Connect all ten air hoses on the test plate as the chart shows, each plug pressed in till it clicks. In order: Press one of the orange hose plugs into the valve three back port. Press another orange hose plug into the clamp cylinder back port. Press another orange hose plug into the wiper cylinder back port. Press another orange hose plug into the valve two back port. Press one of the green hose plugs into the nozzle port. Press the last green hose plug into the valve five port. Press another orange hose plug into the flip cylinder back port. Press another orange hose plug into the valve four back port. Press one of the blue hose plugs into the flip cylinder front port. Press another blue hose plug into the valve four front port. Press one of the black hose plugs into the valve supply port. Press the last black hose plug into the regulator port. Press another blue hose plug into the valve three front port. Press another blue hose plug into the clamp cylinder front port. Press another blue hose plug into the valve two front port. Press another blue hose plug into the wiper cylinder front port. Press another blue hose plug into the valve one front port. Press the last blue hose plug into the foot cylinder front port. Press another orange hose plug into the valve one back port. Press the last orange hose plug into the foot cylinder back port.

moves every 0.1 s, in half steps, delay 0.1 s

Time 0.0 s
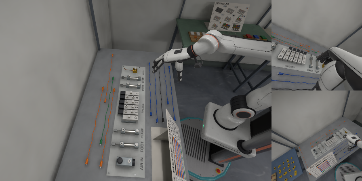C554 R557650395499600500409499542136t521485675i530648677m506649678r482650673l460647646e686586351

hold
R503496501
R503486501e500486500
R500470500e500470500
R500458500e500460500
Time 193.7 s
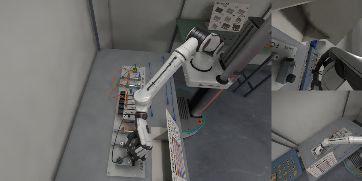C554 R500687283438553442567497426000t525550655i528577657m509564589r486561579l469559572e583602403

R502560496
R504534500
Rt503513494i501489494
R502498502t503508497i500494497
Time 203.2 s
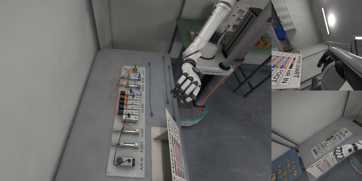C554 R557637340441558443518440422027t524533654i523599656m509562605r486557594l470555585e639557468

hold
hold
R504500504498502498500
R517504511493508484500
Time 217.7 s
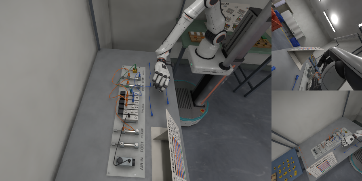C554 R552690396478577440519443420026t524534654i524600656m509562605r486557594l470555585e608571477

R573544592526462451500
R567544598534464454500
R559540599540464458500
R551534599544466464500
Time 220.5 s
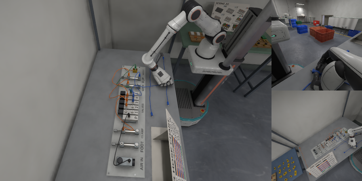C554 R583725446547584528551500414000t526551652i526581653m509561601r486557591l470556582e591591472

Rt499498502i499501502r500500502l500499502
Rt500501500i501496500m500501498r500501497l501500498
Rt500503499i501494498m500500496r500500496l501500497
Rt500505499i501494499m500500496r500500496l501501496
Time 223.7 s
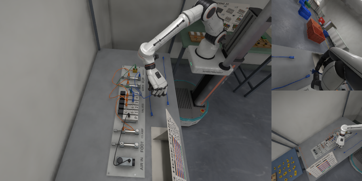C554 R538685375485596475572493431000t525552654i527579656m509564589r486561579l469560572e602585458

R435500395465496528500
R435502391462496530500
R439508393462498530500
R439516393460500534500
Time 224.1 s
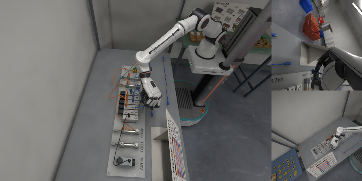C554 R523685350469582452576491436000t525552654i527579656m509564589r486561579l469560572e596598451

R443524391458504538500
R457534404462508538500
R479548437472510533500
R498560468483510525500
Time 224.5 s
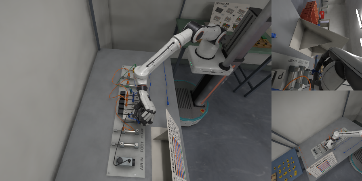C554 R512692328449558436576494435000t525552654i527579656m509564589r486561579l469560572e594610444

R502562492491508514500
R504548502
R502524504t501514493i501487493
Rt501509496i500491496
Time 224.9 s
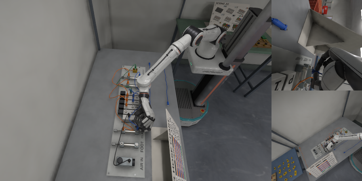C554 R512701327444553436574496432000t525552654i527579656m509564589r486561579l469560572e594614442

Rt500506497i500494497
hold
Rt501507497
hold
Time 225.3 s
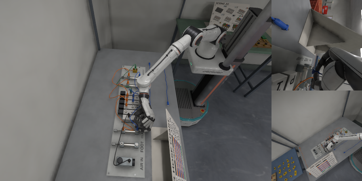C554 R512702327444553436573496432000t524552654i526579657m509564589r486561579l469560572e594615442

R502500502
R504508504
R504514504
R504514504498500502500
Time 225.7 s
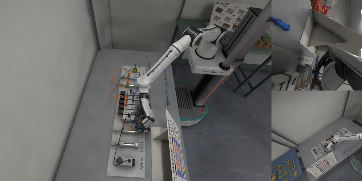C554 R512704327444553436573496432000t524552655i526579657m509564589r486561579l469560572e594616442

R502508502
R502508502500500500500
R502510502
Rt501509496i501492496
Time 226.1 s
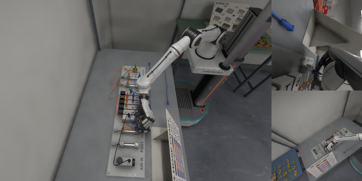C554 R512705327444552436573496432000t524552654i526579657m509564589r486561579l469560572e593617442

Rt502510496i502490495
Rt502511495i502489494
Rt503513494i503487493
Rt503515493i503486492
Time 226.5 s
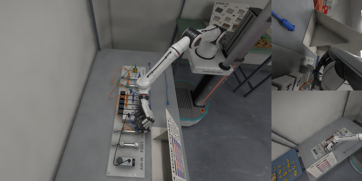C554 R512706327444552436573496432000t523552654i526579657m509564589r486561579l469560572e593617442

hold
R504506506t504521489i504480487
R506508508496500496500t504523487i504477485
R508512508t505525487i505476485
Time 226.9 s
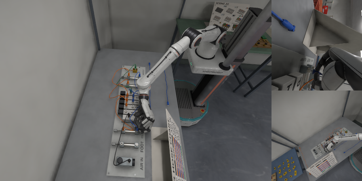C554 R512706327444552435573494432000t523552654i526580657m509564589r486561579l469560572e593617442

R506518506
R506524506i505476484
R506526506t506524486i505475483
R504524506
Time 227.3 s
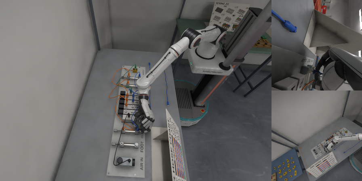C554 R512707328444551434573493432000t521554654i526580658m509564589r486561579l469560572e593618442

hold
hold
hold
R506504504t505519490i504479487
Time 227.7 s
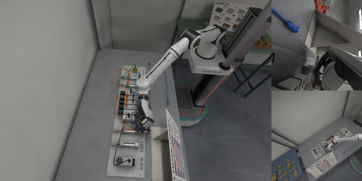C554 R512708328444551434573493432000t521554654i526580658m509564589r486561579l469560572e593619442

R506494506t502507497i501492496
R506490506t500499500i500501500
R508486508
R513476517t500498500i500502500
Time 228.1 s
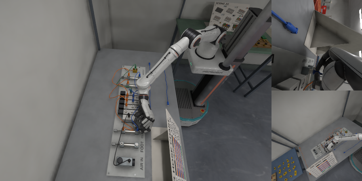C554 R513707328445552435573493432000t521553654i526581658m509564589r486561579l469560572e593617443

R519470523t500497500i500503500
R525460529t500494500i499506500m500500502r500499501l500499501
R528456531t501494500i499506499m500499508r500498506l501498505
R519468521t502496500m500499508r500498505l500498504
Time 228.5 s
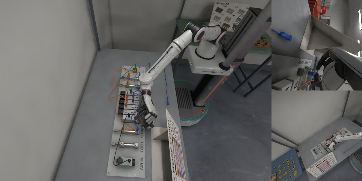C554 R518699334444551435573493432006t521547654i525587658m509563592r486560581l469559573e596604446

Rm500500509r500498509l501498508
Rt502499500i500500499m499500508r500500506l500499505
Rm500498506r500500505l501500504
R498492504t501498500i500501499m500499505r500500503l501500502
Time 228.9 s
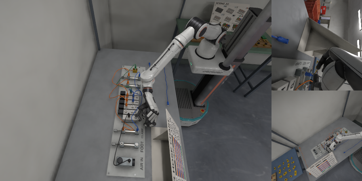C554 R518698335445552435573493432009t524545654i525588657m509562603r486559590l469557581e596603446

R476472505498500498500t500493500i499507500l501500502
R448448503t499488502i498511500r500499502l500500502
R426430502498502496500t499490501r500499502l500500502
R422422498496504492500
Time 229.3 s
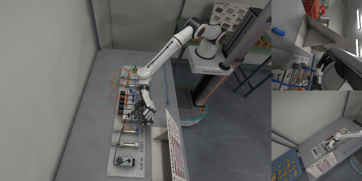C554 R508689335445552435573491432024t523535656i524598657m509562605r486558593l469557583e593606448

R446430489485514479500t500498499l501499501
R483450479476524465500l501499501
R511468479474530457500
R523476481472532455500
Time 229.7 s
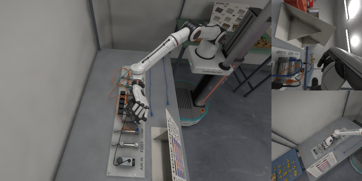C554 R502677331449557435556465425027t523533655i523600657m509562605r486557593l470556584e592608448

R529486489474532455500
R530492496476532453500
R532494502478532453500
R534498506480532453500
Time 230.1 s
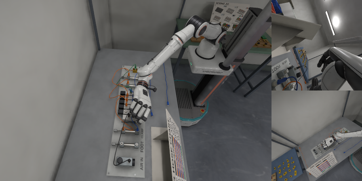C554 R508676330455562436520437425027t523533655i523600657m509562605r486557593l470556585e597600447

R537500512482532451500
R539504518482532451500
R543508524484532453500
R547512530486534453500
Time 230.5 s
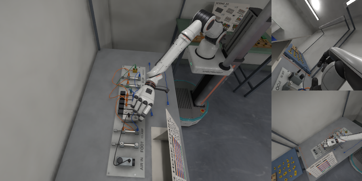C554 R516677333465569436476428435027t523533655i523600657m509562605r486557593l470556585e604590447

R550516537488534453500
R554520543488534451500
R560524551490536453500
R567528557492536454500
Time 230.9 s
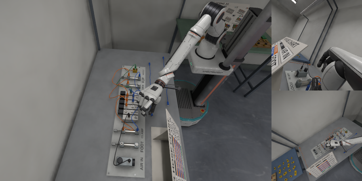C554 R528681342474573437436438455027t523533655i523600657m509562605r486557593l470556585e613581448

R577534568492538452500
R582536576494538454500
R588538583496536458500
R592540585498532460500
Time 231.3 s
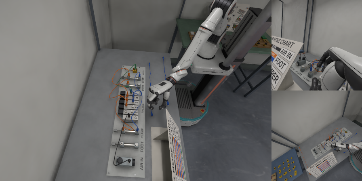C554 R546689358482576437409463481027t523533655i523600657m509562605r486557593l470556585e624571452

R592542585502528464500
R590542583504526468500
R590544581506522470500
R590550579507518472500
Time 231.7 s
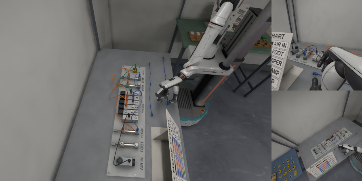C554 R565699376489579440401487501027t523533655i523600657m509562605r486557593l470556585e634564456

R575556566509512478500
R554560547511506485500
R533562528508502490500
R513552511504500496500
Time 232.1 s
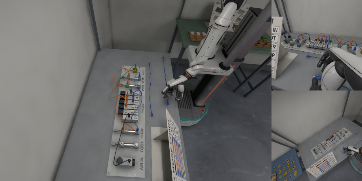C554 R578712387494583445400498508027t523533655i523600657m509562605r486557593l470556585e635565453

R504532504
hold
hold
hold
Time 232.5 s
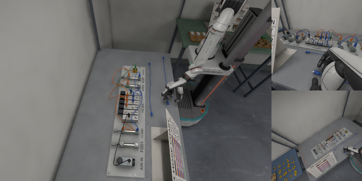C554 R578716387495584445400499508027t523533655i523600657m509562605r486557593l470556585e633568450

R486512503t501505500i501497500
R474524505t501507500i501495500
R476528505i501495500
R488522503i500495500
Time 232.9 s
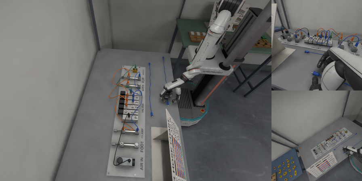C554 R574720387495584446400499507018t524539655i524595657m509562605r486557593l470556585e628571448

R496520504i500495500
R500516502t500501500i500495500
R500512502t500502500i501495500
R500508500t500503500i501495500
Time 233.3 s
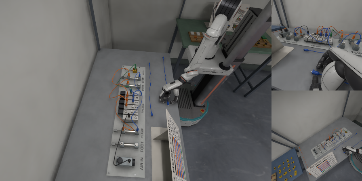C554 R573724388495584446400499507014t524541655i525590657m509562605r486557593l470556585e626574445

Rt500504500i501495500
Ri500495500
Rt499503500i500495500
Rt499503500i500495500
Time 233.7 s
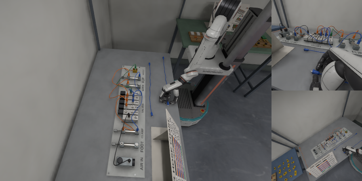C554 R573724387495584445400499508007t525544655i525584657m509562605r486557593l470556585e626575445

Rt499504500i500495500
Rt500504500i501495500
Rt500504500i501495500
Rt499500500i500499500
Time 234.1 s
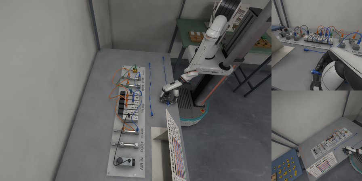C554 R573724387495584446400499508001t525548655i526579657m509562605r486557593l470556585e626575445

Rt500505498i501495497m500500498r500500499l500500499
Rt500510495i501490494m500500495r500500496l501500496
R502496504t501514494i503487492
R502466502m500500495r500500496l501501496
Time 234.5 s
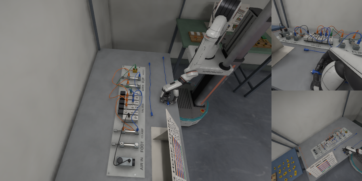C554 R573724388495584446400499508000t525549654i526577656m509562601r486557590l470556581e626574445

R498430500500500502500t501511496i502490495m500500496r500500496l501501496
R490398494503492514500t501509497i500492497m500500496r500500496
R479386489509484524500t501510496i500491496m500500496r500501496l500501497
R457390480518478535500t502512495i501490495m500500496r500501496l500501497
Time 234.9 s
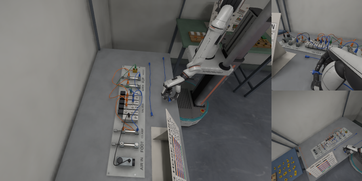C554 R571705386489585448401489502000t524549654i527577656m509562596r486557586l470557577e635563457

R439404475528474541500t503514494i502488494m500500496r500501496l500501497
R427426470534474542500t503515493i503487493m500500496r500501496l500501497
R417440470540476542500m500501496l500501497
R417456474542480538500r499502498l500501498
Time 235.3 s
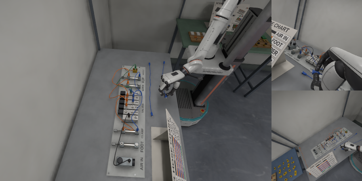C554 R554689381471590467410463477000t525549654i529577657m509562591r486558581l469558573e637560461

R413464474544482538500m500502498l500501499
R415476476546482536500
R417486476548484532500i499487492r500502499
R413492478550484533500
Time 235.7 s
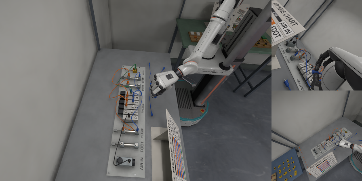C554 R534683377451587495426455450000t525549654i529577657m509564589r486560580l469559572e631565456

R417498478551484529500
R421506480551484527500
R423512480553484527500
R431522484553484523500
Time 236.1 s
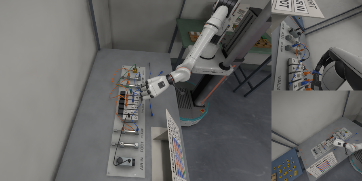C554 R515683374435573521441468426000t525550654i526577656m509564589r486561580l469559572e623575447

R439532485555484519500
R456546490547486514500
R472556495537486512500
R488558499522490507500
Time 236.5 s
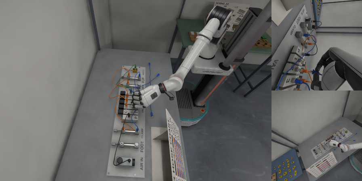C554 R504692372425554538451493413000t525550654i526577656m509564589r486561580l469559572e616587438

R498550502508496502500
R502530502
Rt503511495i502491496
Rt503507497i501495498r499501499
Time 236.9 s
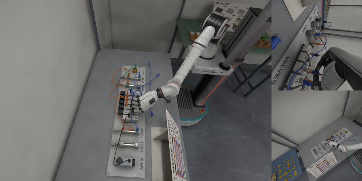C554 R503699372424552539453496412000t525550654i527577656m509564589r486561580l469559572e614592436

Rt502507497
hold
hold
R504508502502500506500
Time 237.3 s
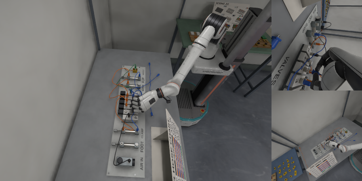C554 R503699372424552538453496412000t526549654i526577657m509564589r485562579l469560572e614592436

R504516500503500512500
R504518500
R502510500502500504500t501509496i501492496
R502508502t501507497i501494497
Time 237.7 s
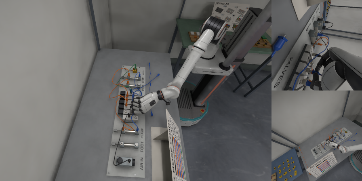C554 R503702372421547539453495412000t526549654i526577657m509564589r485562579l469560572e613596434

R504510502t501508497
R504508502t502509496i502492496
Rt502511495i502491495
Rt503512495i502489494
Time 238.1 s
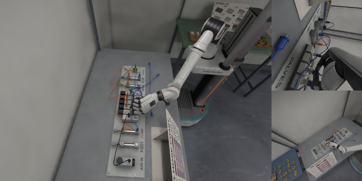C554 R503703372421547539453495412000t525549654i527577657m509564589r485562579l469560572e613596433

Rt503514494i502488493
Rt503518491i502484490
R506508500t504524487i504479486
R508512500502500498500i502477484
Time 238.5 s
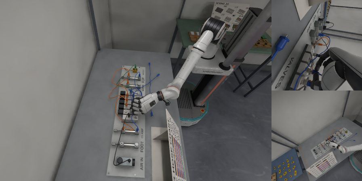C554 R503703372421547539453495412000t525550654i531577658m509564589r485562579l469560572e613596433

R510518503t504526486i500475483
R506518502t507525486
R504522500i505475484
R504524502
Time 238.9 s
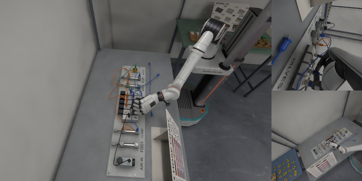C554 R503704372421547540453496412000t523550654i526578658m509564589r485562579l469560572e613597433

R504524502t505525487i506475483
hold
hold
R502502502t503513494i503486492
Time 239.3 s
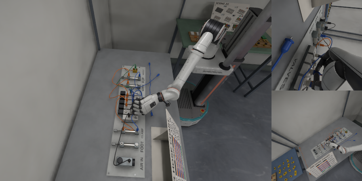C554 R504705372421547540453496412000t523550655i526577658m509564589r485562579l469560572e613598432

R502492502t501500500i500499500
R504488502t500499500i500501500
R508484498t499498500i499502500
R516478495t499497500i499503500
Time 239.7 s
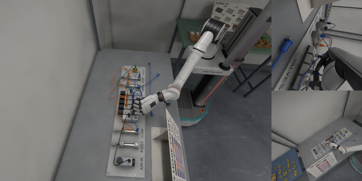C554 R504704371421547540453496412001t523549655i526578658m509564589r485562579l469560572e614596433

R526474491t500497500i500503500
R535464486t501493500i499510499m500498506r500498505l501497503
R537456482t501496500i499508499m500497510l500498504
R527470489t501499500i499506499m499498512r500497510l501497508
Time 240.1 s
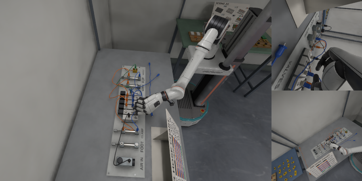C554 R511697368421547539454496412010t524543655i525587657m509562594r486560583l469557575e618591433

R510490499m499500509r500499506l501500505
Rm500501506r500501505l501499503
Rm500500503r500500503l501500502
R502490502t500498500i500502500m500500503r500500503l500500502
